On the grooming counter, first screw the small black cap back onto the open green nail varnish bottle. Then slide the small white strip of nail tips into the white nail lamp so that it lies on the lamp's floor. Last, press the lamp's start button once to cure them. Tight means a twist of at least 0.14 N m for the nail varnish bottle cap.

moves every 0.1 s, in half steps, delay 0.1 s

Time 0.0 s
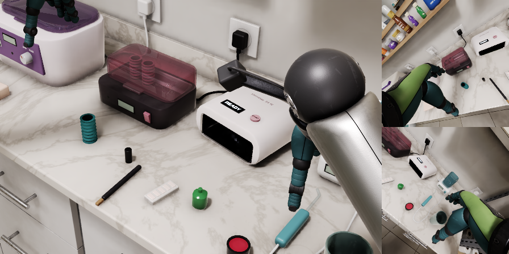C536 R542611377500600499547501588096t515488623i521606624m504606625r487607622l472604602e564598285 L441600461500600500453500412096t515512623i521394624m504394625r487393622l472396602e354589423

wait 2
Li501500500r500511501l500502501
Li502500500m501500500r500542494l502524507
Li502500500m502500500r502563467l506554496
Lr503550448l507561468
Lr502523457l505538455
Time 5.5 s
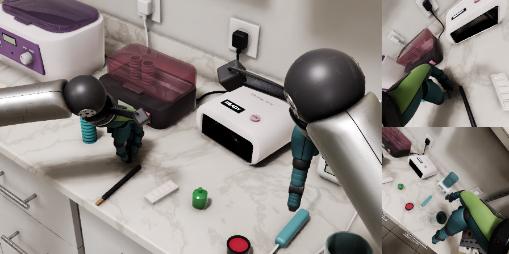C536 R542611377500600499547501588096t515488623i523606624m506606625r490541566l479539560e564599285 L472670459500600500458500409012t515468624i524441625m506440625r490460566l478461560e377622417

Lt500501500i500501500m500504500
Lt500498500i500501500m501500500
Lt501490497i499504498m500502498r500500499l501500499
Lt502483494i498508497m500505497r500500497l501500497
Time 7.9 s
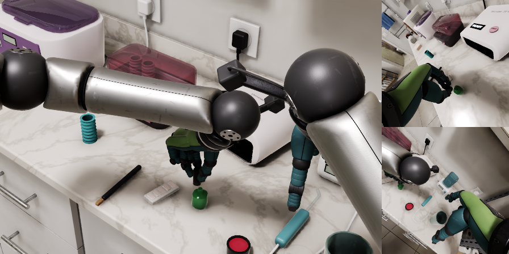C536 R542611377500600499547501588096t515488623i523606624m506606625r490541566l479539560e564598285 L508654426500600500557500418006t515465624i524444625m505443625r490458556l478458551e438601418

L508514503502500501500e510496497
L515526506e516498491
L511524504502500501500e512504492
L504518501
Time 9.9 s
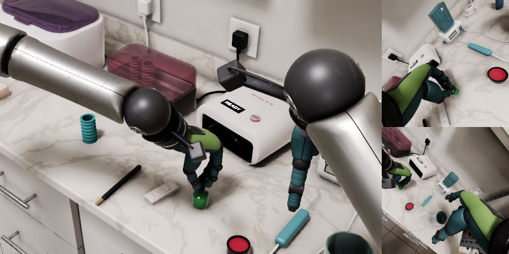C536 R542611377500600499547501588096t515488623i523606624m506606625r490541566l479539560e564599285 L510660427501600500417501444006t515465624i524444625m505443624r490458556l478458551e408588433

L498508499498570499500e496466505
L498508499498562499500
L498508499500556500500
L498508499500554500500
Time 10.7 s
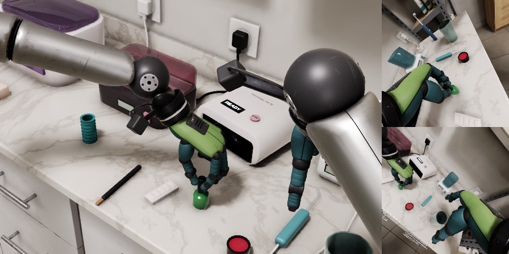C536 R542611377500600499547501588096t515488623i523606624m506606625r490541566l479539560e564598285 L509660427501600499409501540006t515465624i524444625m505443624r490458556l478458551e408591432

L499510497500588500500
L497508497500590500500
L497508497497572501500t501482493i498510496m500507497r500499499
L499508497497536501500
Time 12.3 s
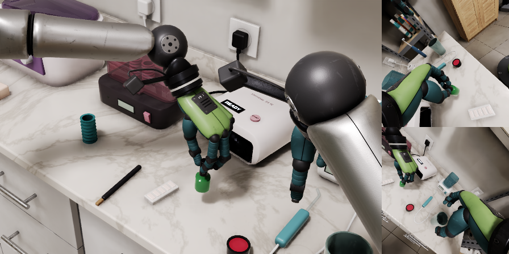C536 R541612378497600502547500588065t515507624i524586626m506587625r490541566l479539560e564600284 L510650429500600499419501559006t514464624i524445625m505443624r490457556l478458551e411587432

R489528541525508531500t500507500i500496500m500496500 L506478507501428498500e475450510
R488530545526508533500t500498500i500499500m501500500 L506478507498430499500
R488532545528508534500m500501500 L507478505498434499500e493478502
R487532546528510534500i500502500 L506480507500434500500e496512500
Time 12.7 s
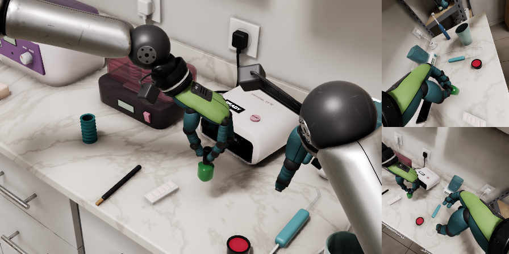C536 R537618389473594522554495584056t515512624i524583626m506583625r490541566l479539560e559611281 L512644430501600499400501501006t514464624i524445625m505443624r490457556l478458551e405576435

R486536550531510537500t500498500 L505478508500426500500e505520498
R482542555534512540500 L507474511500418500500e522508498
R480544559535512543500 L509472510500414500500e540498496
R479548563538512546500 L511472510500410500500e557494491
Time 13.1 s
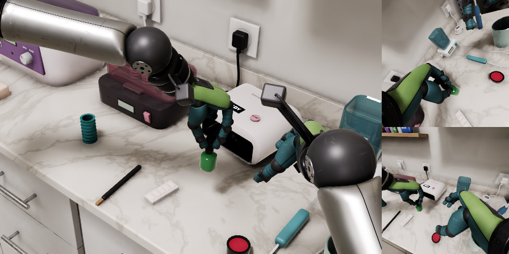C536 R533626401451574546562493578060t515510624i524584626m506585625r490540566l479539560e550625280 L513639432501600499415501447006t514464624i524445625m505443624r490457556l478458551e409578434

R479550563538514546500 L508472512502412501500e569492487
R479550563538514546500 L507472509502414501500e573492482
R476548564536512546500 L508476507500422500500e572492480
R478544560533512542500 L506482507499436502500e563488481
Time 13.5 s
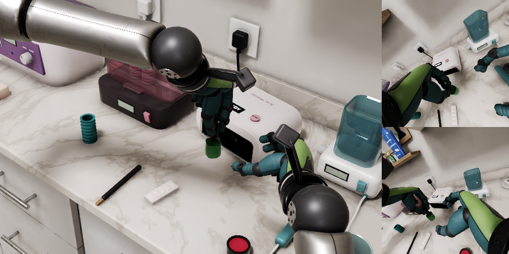C536 R528634414437542565570495571060t515510624i524584626m506585625r490540566l479539560e539637283 L515633434502600501459501409006t514464624i524445625m505443624r490457556l478458551e420577432

R480536548528510534500 L504486506499452502500e549484482
R485526535521508525500 L503490503499466502500e535488487
R494516521512506515500 L502494501499480502500
hold
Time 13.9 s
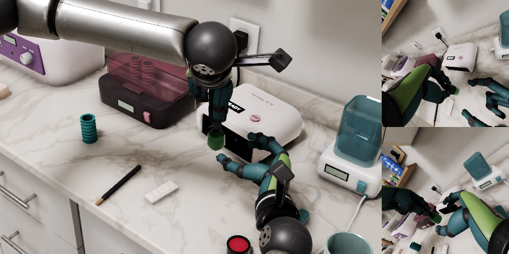C536 R524641426436508576576500565060t515510624i524584626m506585625r490540566l479539560e531642290 L516630435501600501498501400006t514464624i524445625m505443624r490457556l478458551e431575428

L500498500502498501500
Lt503482494i497511496m500508497
hold
hold
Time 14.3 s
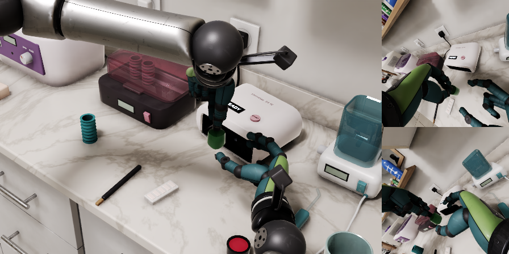C536 R524641426436507577577500564060t515510624i524584626m506585625r490540566l479539560e531642290 L516630435501600502500502400006t515464624i524445625m506443625r490457556l478458551e431575428

hold
R481502516500496500500t500503500i500498500m500497500
R463504531500492500500t500509500i500492500m500492500
R461504537t500512500i500489500m500488500
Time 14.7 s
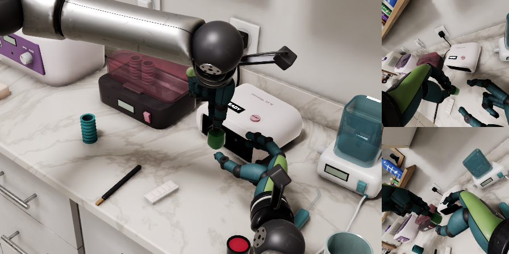C536 R521641429434507575575500566057t515511624i524583626m506583625r490541566l479539560e531641293 L516630435501600502500502400006t515464624i524445625m506443625r490457556l478458551e431575428

R469504533500498500500t500511500i500488500m500488500
R482502519t500510500i500487500m500488500
R495500507t500510500i500488500m500489500
Rt500509500i500499500m500494500
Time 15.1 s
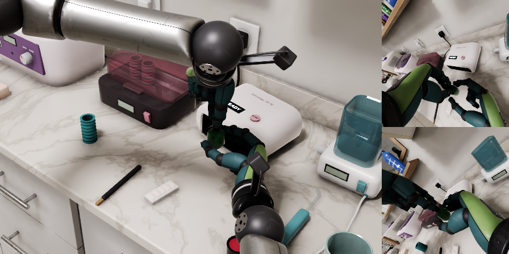C536 R515642434433507574574500567029t515524625i524568626m506568626r490541566l479539560e528642298 L516630435501600502500502400006t515464624i524445625m506443625r490457556l478458551e431575428

R498500499t500500499i500497499m500499499 L500500500
Rt501509497i499492497m500495497r500500499l500500499
Rt502519493i498485496m500489495r500500497l501500497
Rt502527490i497483495m500486494
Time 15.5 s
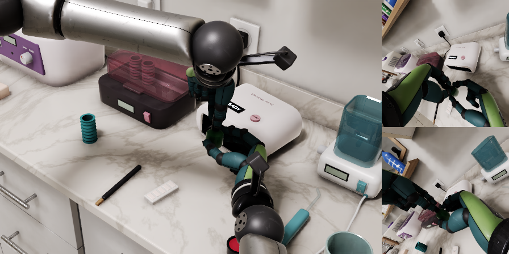C536 R515642434433507574574500567024t515527624i524567625m506565625r490540565l478539559e528642298 L516630435501600502500502400006t515464624i524445625m506443625r490457556l478458551e431575428

Rr500500497l501501497
Rm499487495r500500497l501501497
Ri498483495
Rr500500497l500500498
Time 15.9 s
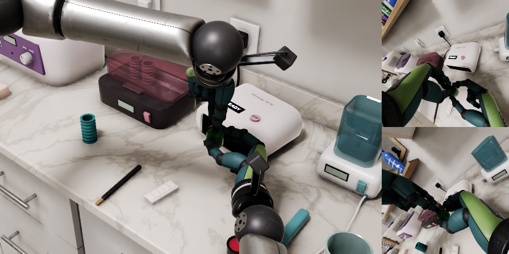C536 R515642434433507574574500567022t515528624i523566626m506565625r490540561l479540555e528642298 L516630435501600501500501400006t515464624i524445625m506443625r490457556l478458551e431575428

hold
Rr500501497l500500498 L500500500
hold
hold
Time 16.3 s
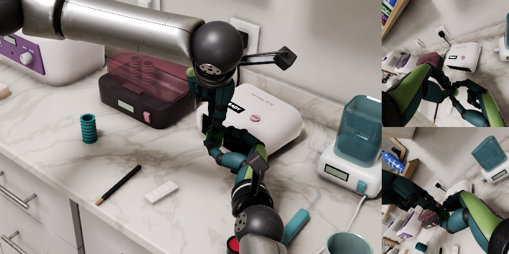C536 R515642434433507574574500567022t515528624i524566626m506565625r491541558l479540553e528642298 L516630435501600501500501400006t515464624i524445625m506443625r490457556l478458551e431575428

Rr499501499l500501499 L500500500500542500500
L500500500498584499500
L498500499498598499500e415494528
Rr500501499l500501499 L501500498500598500500e420494521
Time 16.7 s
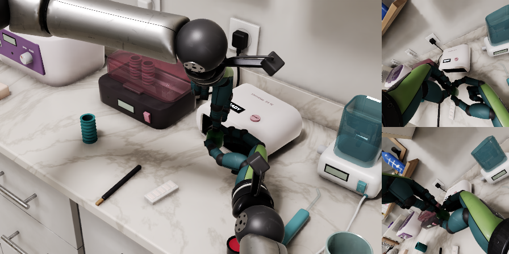C536 R515642434433507574574500567022t515528624i524566626m506565625r490542557l479541552e528642298 L516630435501600501470501405006t515464624i524445625m506443625r490457556l478458551e424574431

L501500498501598498500e428498516
L499500497499594497500e443498511
L498500499499586497500e461492507
L500500500501580498500e478498502
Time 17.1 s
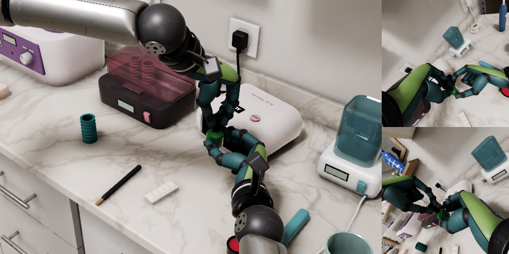C536 R515642434433507574574500567022t514528624i524566626m506564625r490543556l478542551e528642298 L516630435501600500410500456006t515464624i524445625m506443625r490457556l478458551e407573435

L500500500501566498500e491508501
L500500500501536498500
hold
L500500500500502500500t498482493i497512495
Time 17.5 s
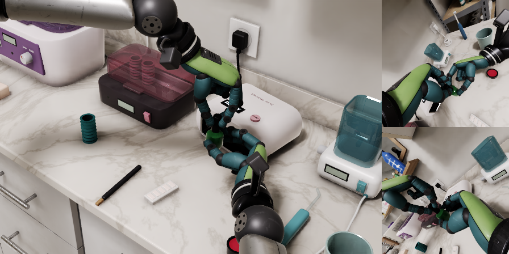C536 R515642434433507574574500567022t514527624i524565626m506564625r490543556l478542551e528642298 L515630435502600500400502493005t518465624i524444626m505445624r490457556l478458551e406574435

hold
hold
Rt504527491i498485495 Lt498488496i498508497m500504498
Lt499497499i500502499m500501499
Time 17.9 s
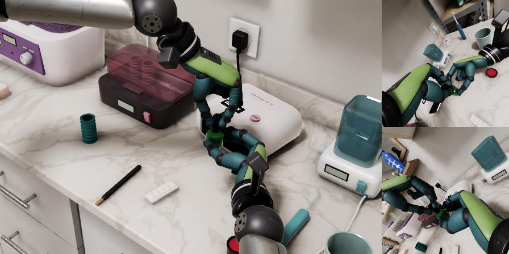C536 R515642434433507574574500567022t514527624i524565626m506564625r490543556l478542551e528642298 L515630435501600499400501493005t518465624i524444626m505445624r490457556l478458551e406574435

Lt500501500i500499500m500499500
Lt500501500i500499500m500498500
Lt500502500i500498500m500498500
Rt504526491m499489495 Lt500502500i500498500m500497500
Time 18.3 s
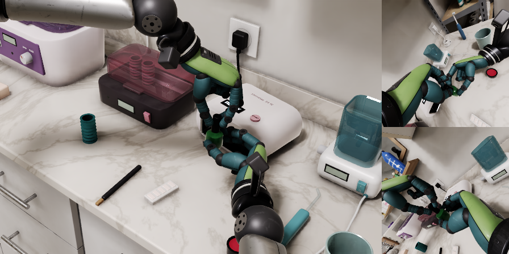C536 R515642434433507574574500567022t514527624i524565626m506564625r490543556l478542551e528642298 L516630435501600499400501493010t519467624i524442626m505443625r490457556l478458551e406574435

Lt499506500i500492500m500492500r500501502l500501501
Lt497513500i500487500m500487501r500502506l501503503
Li500488500m501487501r500501504l501502506
Lt498506500r500501503l501502505
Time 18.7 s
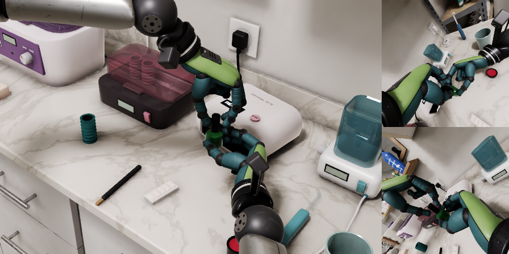C536 R515642434433507574574500567022t514527624i524565626m505564625r490543556l478542551e528642298 L516630435501600499400501493024t518473625i524434626m505435625r490459558l478459552e406574435

Lr500501505l500500502
Lt499500500l500500502
Lr500500504
Ll501501502
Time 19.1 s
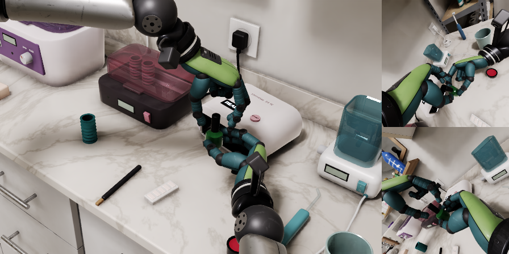C536 R515642434433507574574500567022t514527624i524565626m505564625r490543556l478542551e528642298 L516630435501600499400501493038t516480625i524427626m506427626r490460564l478461557e406574435

Ll501500502
hold
L500500500498494499500
L500500500492478499500
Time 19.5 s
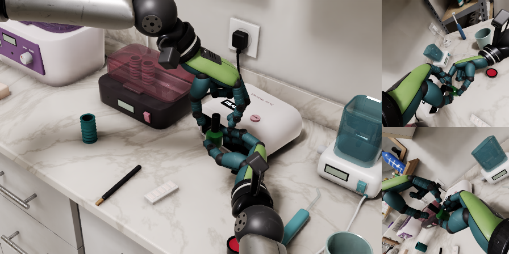C536 R515642434433507574574500567022t514527624i524565626m505564625r490543556l478542551e528642298 L516630435502600499400501492038t515480624i524427626m506427626r490460566l479461559e406574435

L499502502488462498500
L497502503484450496500
L497502503481442493500
L495502502479436488500
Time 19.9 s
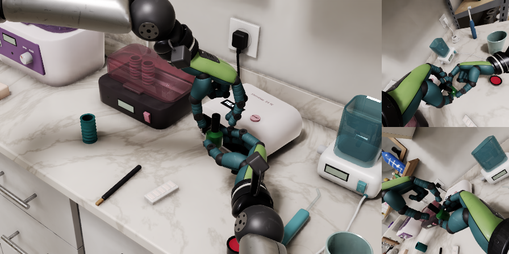C536 R515642434433507574574500567022t514527624i524565626m505564625r490543556l478542551e528642298 L515630435504600492405501467038t515480624i524427626m506427626r490460566l479461559e405574435

L496502500477434483500e483512500
L494502500474430478500e480520501
L491504501474428471500e477534498
L491506501475428463500e475548497
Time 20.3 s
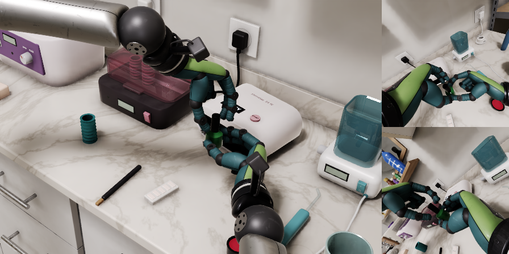C536 R515642434433507574574500567022t514527624i524565626m505564625r490543556l478542551e528642298 L515630435523595481433501426038t515480624i524427626m506427626r490460566l479461559e401577435

L492506497480430456500e479558494
L491506495484434451500e483568489
L491508495490438445500e489576483
L493508495497444444500e498580478
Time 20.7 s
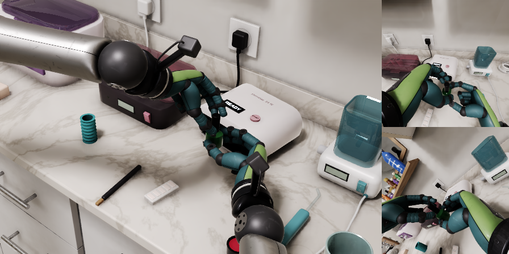C536 R515642434433507574574500567022t514527624i524565626m505564625r490543556l478542551e528642298 L514631435565576492486501401038t515480624i524427626m506427626r490460566l479461559e396593432

L496508492502452443500e505590470
L499508491506460445500e507610453
L498510493509464448500e506622438
L498510495510470455500e506612432
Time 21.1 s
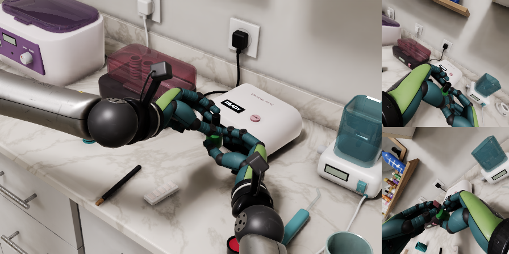C536 R515642434433507574574500567022t514527624i524565626m505564625r490543556l478542551e528642298 L514631434588543519521500402038t515480624i524427626m506427626r490460566l479461559e397616423

L497508497511480466500e505584440
L498506499507490481500e504544465
hold
hold
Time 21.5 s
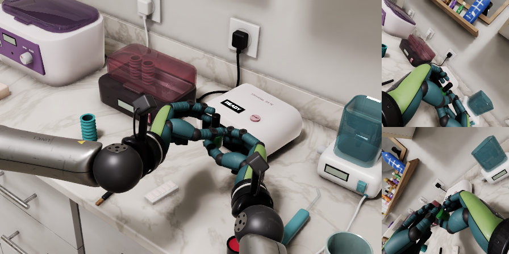C536 R515642434433507574574500567022t514527624i524565626m505564625r490543556l478542551e528642298 L514632434592523532533500406038t515480624i524427626m506427626r490460566l479461559e397627415

Rt505526491m500490496
Lt500496500i500506500m500505500
L500500500497500503500t500495500i500507500m500506500e502506494
L500498500t500495500i500507500m500506500e501510492
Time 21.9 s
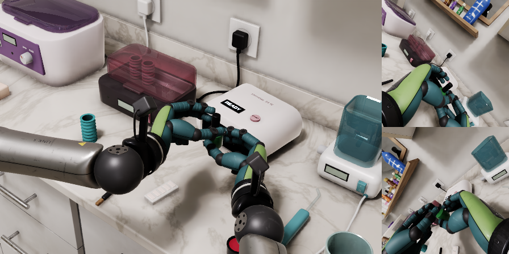C536 R515642434433507574574500567022t515527624i524565626m506564625r490543556l478542551e528642298 L514632434592522533534500406036t515479624i524428626m506428626r490460566l479461559e397627415

L500498500496500505500t500495500i500507500m500506500e501510492
Lt500496500i500507500m500506500e501508492
Lt500495500i500507500m500506500
Lt500495500i500508500m500506500
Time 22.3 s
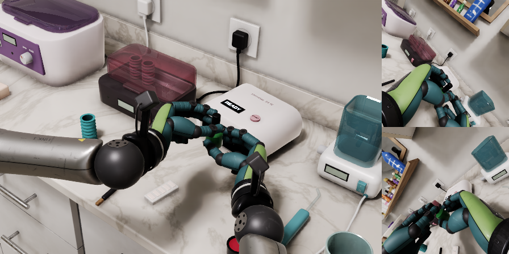C536 R515642434433507574574500567022t515527624i524565626m506564625r490543556l478542551e528642298 L514632434591526532534498406020t515472625i524439626m506437626r490460566l479461559e397630413

L500500500t500495500i500502499m500506500
Lt500495500i499500499m500506500
Lt500497499i499506498m500502499
Lt501486496i498513497m499507496r500500499l500500499
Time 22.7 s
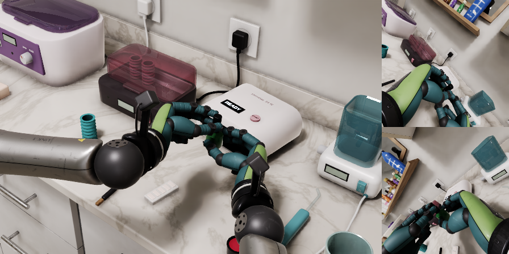C536 R515642434433507574574500567022t515527624i524565626m506564625r490543556l478542551e528642298 L514632434591526532534498406012t515468625i524441626m506441627r490460566l479461559e397630413

Lt502475490i497517494m499512493r500500497l500500497
Lt503469486i496518493m499515492
Lm499513493r500500497l501499497
Lt504469486i495518492m499514493r500500497l501499498
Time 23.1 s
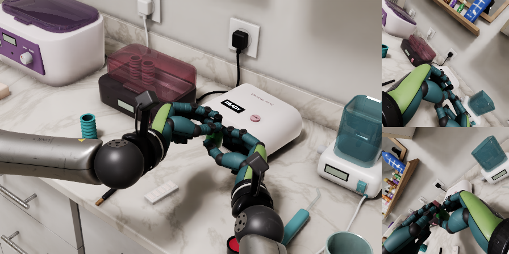C536 R515642434433507574574500567022t515527624i524565626m506564625r490543556l478542551e528642298 L514632434591526532534498406009t515467624i525444626m506443625r490460563l479461557e397630413

Ll501499498
Li495519492r500500497l500500498
hold
Lt504470487r500499497l500500498
